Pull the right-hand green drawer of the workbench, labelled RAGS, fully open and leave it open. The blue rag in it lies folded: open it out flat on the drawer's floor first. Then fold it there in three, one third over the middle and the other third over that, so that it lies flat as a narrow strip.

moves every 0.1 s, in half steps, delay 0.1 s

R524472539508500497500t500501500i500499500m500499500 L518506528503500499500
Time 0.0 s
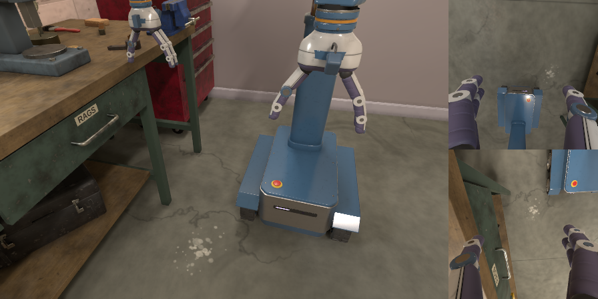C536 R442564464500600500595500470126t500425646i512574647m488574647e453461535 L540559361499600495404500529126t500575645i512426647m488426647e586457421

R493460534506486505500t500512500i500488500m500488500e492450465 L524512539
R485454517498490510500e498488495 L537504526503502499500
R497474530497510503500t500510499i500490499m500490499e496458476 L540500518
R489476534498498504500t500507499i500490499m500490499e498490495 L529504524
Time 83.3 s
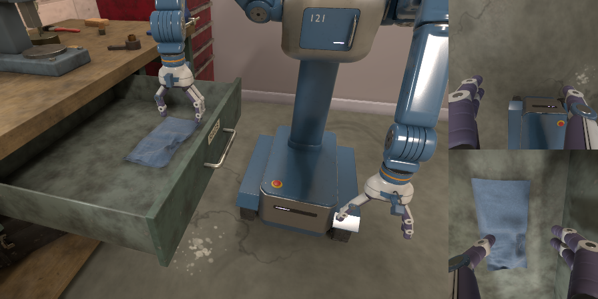C536 R466592427500600500596500473092t500445645i512554647m488554647e477480492 L588636362498600496405499530126t500575645i512426647m488426647e606510412

R500502515t500516501i500488500m500489500
R502510521500504500500t500513500i500488500m500489500
R503512523501504498500t500506500i500488500m500488500
R502514525501506498500i500488500m500488500
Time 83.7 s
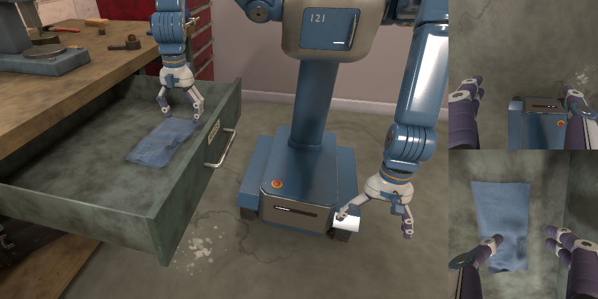C536 R466594429500600500596500471067t500459646i512543647m488544647e476481493 L588636362498600495405499530126t500575645i512426647m488426647e606510412

R503516528499506497500t500502500i500488500m500488500
R503518532498506499500t500509500i500495500m500495500
R504518535500508500500t500511500i500495500m500495500
R504518535501508498500t500508499i500493499m500493499
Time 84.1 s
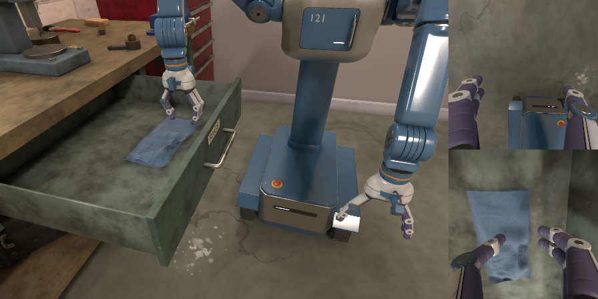C536 R467598434502600499594498466049t500466646i512531647m488532647e470485498 L588636362498600495405499530126t500575645i512426647m488426647e606510412

R504516530501506498500t500504500i500498500m500497500
R502512525501504498500t500510497i500493498m500492498
R503510523501504498500t500501500i500501500m500501500
R503510523
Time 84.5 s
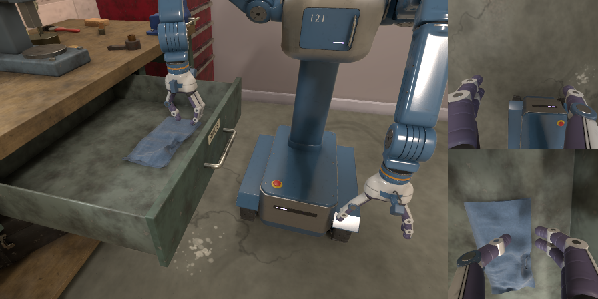C536 R468601437503600499593497463035t500474644i512526646m488526646e467487501 L588636362498600495405499530126t500575645i512426647m488426647e606510412

R500518520500502500500t500496501
R500526515
R501530512
R500526509i500501500
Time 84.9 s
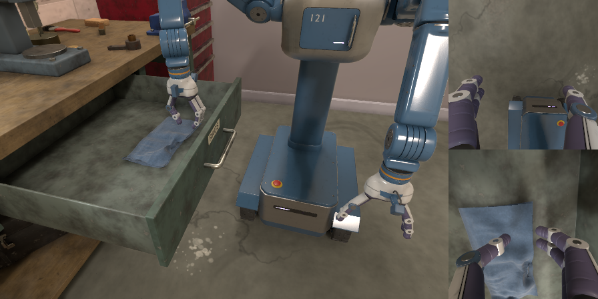C536 R468607439503600499593497462041t500470645i512528646m488529646e465491501 L588636362498600495405499530126t500575645i512426647m488426647e606510412

R500514509
R499504511
hold
hold
R499498511t500504500i500496500m500495500
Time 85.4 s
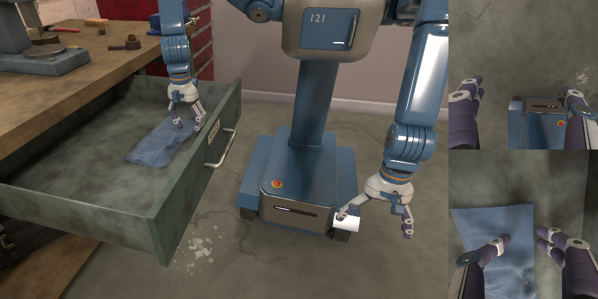C536 R468609439503600499593497462041t500470645i512529646m488529646e465491499 L588636362498600495405499530126t500575645i512426647m488426647e606510412

hold
Rt500505500i500496500
Rt500504500i500496500m500495500
Rt500504500i500496500
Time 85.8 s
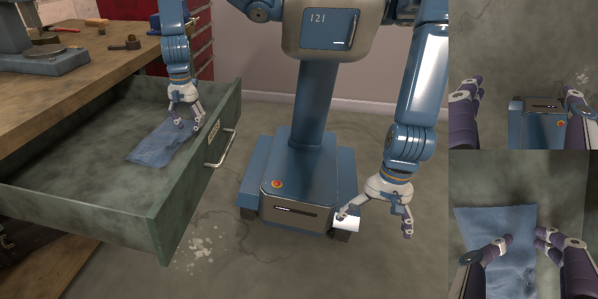C536 R468609439503600499593497462031t500476645i512524646m488524646e465491499 L588636362498600495405499530126t500575645i512426647m488426647e606510412

Rt500504500i500496500m500495500
Rt500504500i500496500m500495500
Rt500504500i500496500m500495500
Rt500504500i500496500m500495500
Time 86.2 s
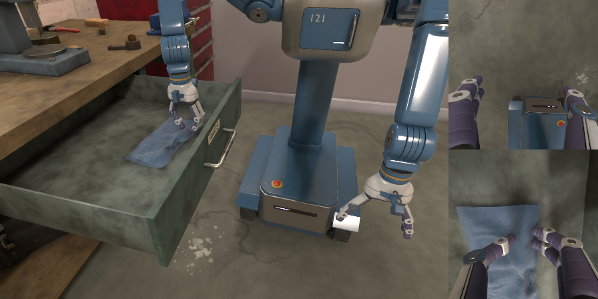C536 R468609439503600499593497462022t500480645i512520646m488519646e465491499 L588636362498600495405499530126t500575645i512426647m488426647e606510412

Rt500504500i500496500m500495500
Rt500504500i500496500m500495500
Rt500504500i500496500m500495500
Rt500504500i500496500m500495500
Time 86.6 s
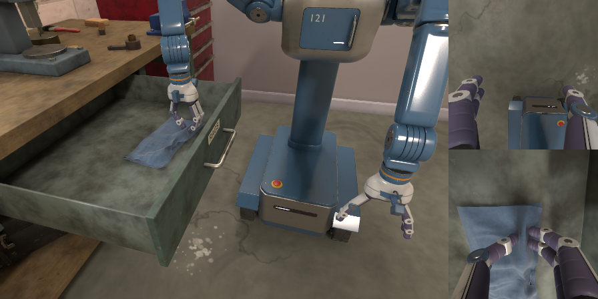C536 R468609439503600499593497462011t500485645i512515646m488512647e465491499 L588636362498600495405499530126t500575645i512426647m488426647e606510412

Rt500504500i500496500m500495500
Rt500504500i500496500m500495500
Rt500505500i500496500m500495500
Rt500505500i500495500m500495500
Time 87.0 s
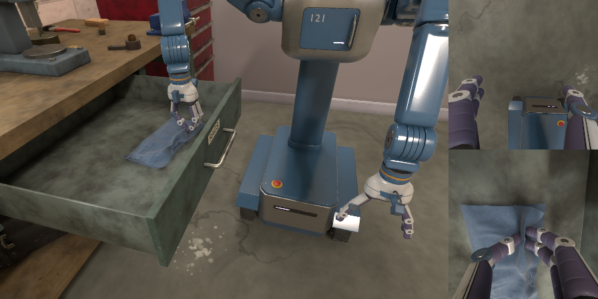C536 R468609439503600499593497462002t500490645i512511646m488507647e465491499 L588636362498600495405499530126t500575645i512426647m488426647e606510412

Rt500505500i500495500m500495500
Rt500505500i500495500m500494500
Rt500506499i500495500m500495499
Rt500502499i500494500
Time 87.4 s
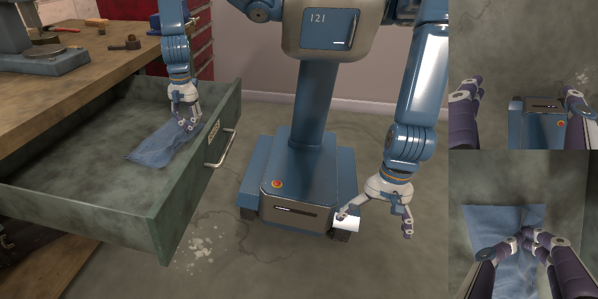C536 R468609439503600499593497462000t500492647i512507647m488505648e465491499 L588636362498600495405499530126t500575645i512426647m488426647e606510412

Ri500493499
Rt500507497i500496498m500494497
Rt500510496i500495497m500491496
R499494511t500513495i500493496m500490496
R499482511i500493496
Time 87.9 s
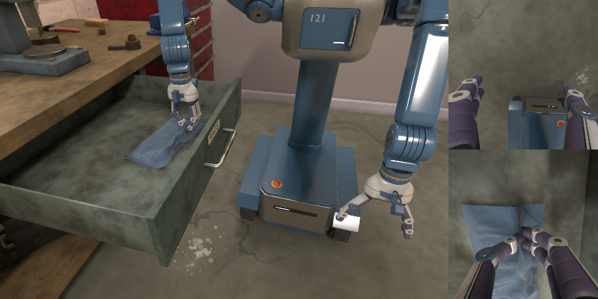C536 R468609439503600499593497462000t500492647i512505647m488504648e465491499 L588636362498600495405499530126t500575645i512426647m488426647e606510412

R497468512
R492456516501500503500m500490495
R488454517503500503500
R488460517503500503500
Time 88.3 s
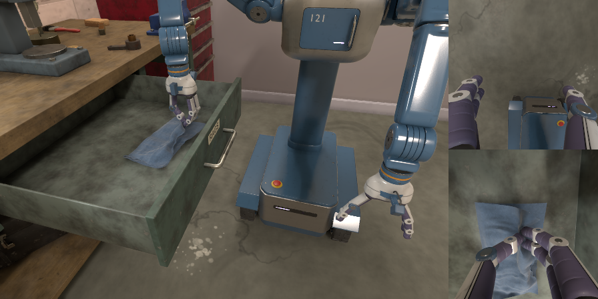C536 R467602439502600499593498463000t500493647i512505647m488504648e465490504 L588636362498600495405499530126t500575645i512426647m488426647e606510412

R492472514
R497486512
R499494511502502501500
R499498511
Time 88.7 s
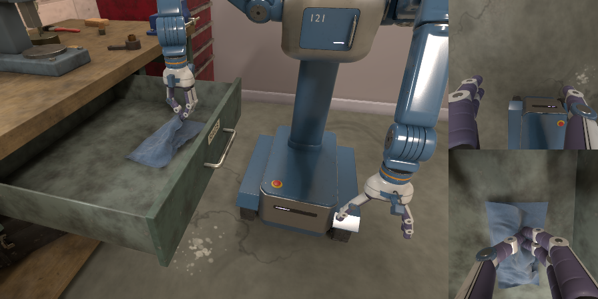C536 R465598440500600500593500462000t500493647i512505647m488504648e465489507 L588636362498600495405499530126t500575645i512426647m488426647e606510412

hold
hold
R491474516503500499500
R481450518505502498500
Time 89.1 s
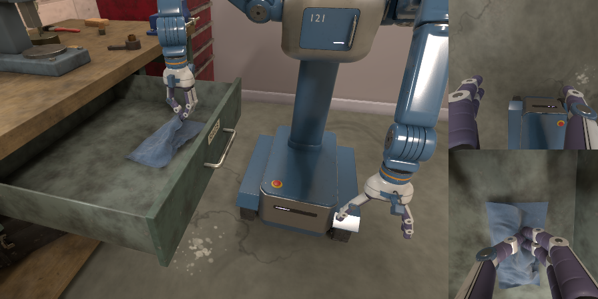C536 R465598440500600501593500462000t500493647i512505647m488504648e465489507 L588636362498600495405499530126t500575645i512426647m488426647e606510412

R467434524507504499500
R454434529512504499500
R438446535515502500500
R427464539517502501500
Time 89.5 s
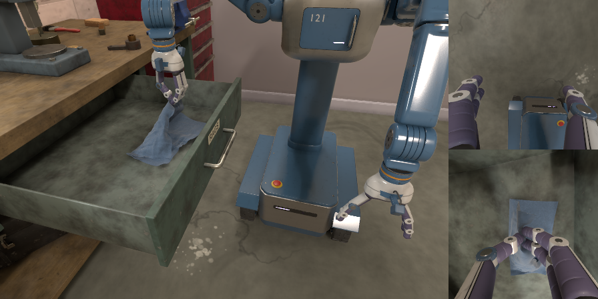C536 R458585443501600506592502460000t500493647i512505647m488504648e465489514 L588636362498600495405499530126t500575645i512426647m488426647e606510412

R420492545514504504500
R422516546507504508500
R424534546502502510500
R429546544499502511500
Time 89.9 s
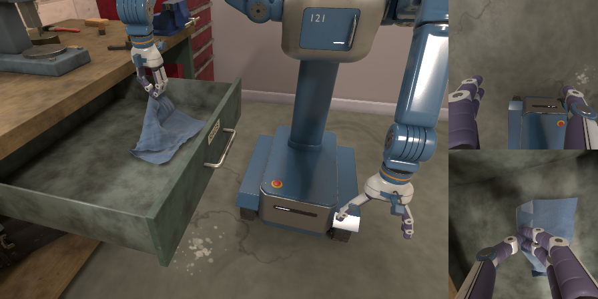C536 R442585450498599513591507459000t500493647i512505647m488504648e461496519 L588636362498600495405499530126t500575645i512426647m488426647e606510412

R436556543499502513500
R443560542499502513500
R454558538498502510500
R464556534497502507500
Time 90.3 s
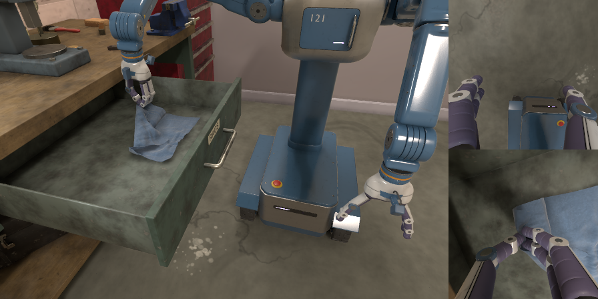C536 R428598456491599511590513457000t500493647i512505647m488504648e454513526 L588636362498600495405499530126t500575645i512426647m488426647e606510412

R478546529496502505500
R488534525496500505500
R499518522497500503500
hold
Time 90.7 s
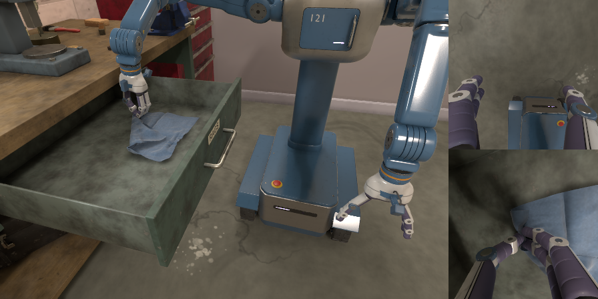C536 R424607457488599509589514457000t500493647i512505647m488504648e453518528 L588636362498600495405499530126t500575645i512426647m488426647e606510412

R504494520
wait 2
Rt500511495i500493497m500490496
Rt500496500i500507501m500505500
Rt500467503i500533503m500532503
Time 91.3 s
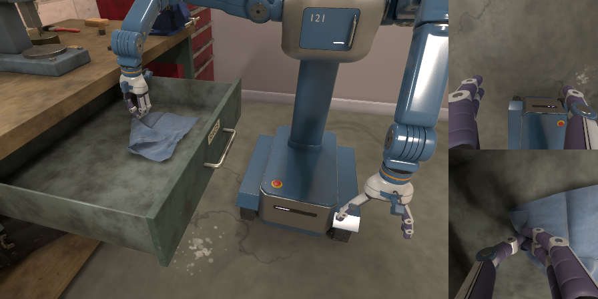C536 R424607457488599508589514457000t500492646i512506647m488505648e453520528 L588636362498600495405499530126t500575645i512426647m488426647e606510412

Rt500450500i500550501m500548501
Rt500458499m500548498
Rt500473496i500528496m500533495
Ri500514497m500523495
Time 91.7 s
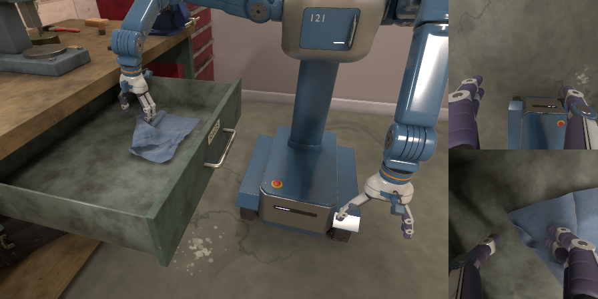C536 R424607457488599508589514457086t500447648i512551649m488549649e453520528 L588636362498600495405499530126t500575645i512426647m488426647e606510412

Ri500507498m500515495
Ri500502499
Rm500499500
Rm500495502
